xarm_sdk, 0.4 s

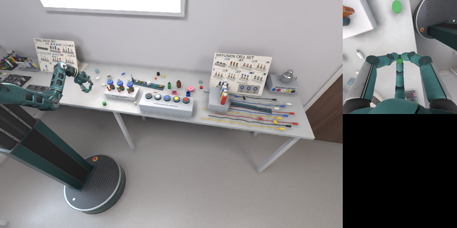R 33 467 129, 0 0 -100, -71 -71 0, 10, tips 0 -13 152, 10 6 152, -13 7 152. Base. Camera 888 -295 986, -16 60 -79, 98 21 -3
arm.set_servo_cartesian([33.0, 466.7, 129.4, -179.9, 0.0, -45.2])
arm.set_gripper_position(58)
arm.move_thumb(0.0, -12.9, 151.7)
arm.move_index(10.5, 6.0, 151.9)
arm.move_middle(-13.0, 7.5, 152.0)
base.move(0.0, 0.0, 0.0)

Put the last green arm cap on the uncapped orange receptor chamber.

arm.set_servo_cartesian([105.7, 513.3, 168.4, -180.1, -0.3, -52.9])
arm.set_gripper_position(0)
arm.move_thumb(0.0, 0.8, 144.5)
arm.move_index(-7.6, -4.4, 139.9)
arm.move_middle(5.2, -3.0, 140.6)
